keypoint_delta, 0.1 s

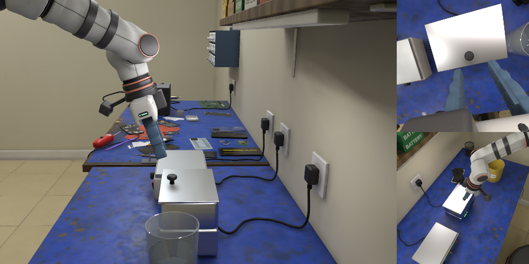R -81 236 756, 31 95 2, 11 -2 -99, 43. Camera 446, 0 26 97, 100 -1 0

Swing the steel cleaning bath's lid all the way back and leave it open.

R509516499510497500503499500
